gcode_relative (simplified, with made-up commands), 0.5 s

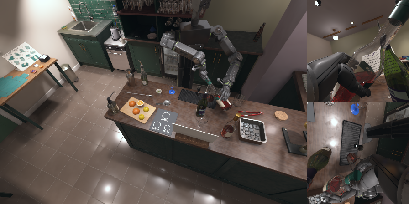R 593 23 318, 58 55 -60, -67 -9 -73, 26, tips 13 19 104, 21 56 105, 5 58 106, -9 36 47, -18 35 43. L 701 120 207, 55 -60 -59, -73 0 -68, 70, tips 13 5 104, 17 -82 106, 4 -74 107, -12 -74 103, -23 -79 90. Base. Camera 1430 -316 1141, -61 -8 -79, 0 99 -10

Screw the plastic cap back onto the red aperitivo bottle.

T1 G91 G1 X0.0 Y0.0 Z0.0 A0.0 B0.0 C0.0 S11.1
T1 M100 (thumb) 1.1 0.2 -0.1
T1 M100 (middle) 0.2 -1.4 -1.4
T2 G91 G1 X0.0 Y0.0 Z0.0 A0.0 B0.0 C0.0 S55.4
